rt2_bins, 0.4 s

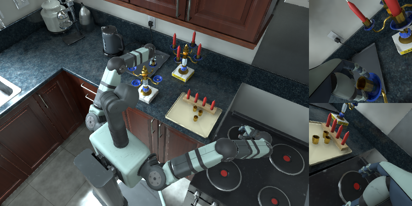R 580 -365 150, -11 23 -97, 90 44 0, 74, tips 12 -4 104, 20 83 105, 5 83 105, -8 34 55. L 633 349 242, -1 1 -100, -77 -63 0, 8, tips -1 -24 105, 26 -51 106, 5 -37 59, -8 -35 52. Base. Camera -175 -429 1212, 45 43 -78, 68 -74 -1

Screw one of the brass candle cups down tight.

0 128 128 128 128 128 128 20 128 128 128 128 128 128 128 128 128 128 128 128 128 128 128 128 128 128 192 138 134 128 119 122 128 128 128 128 128 128 128 128 128 128
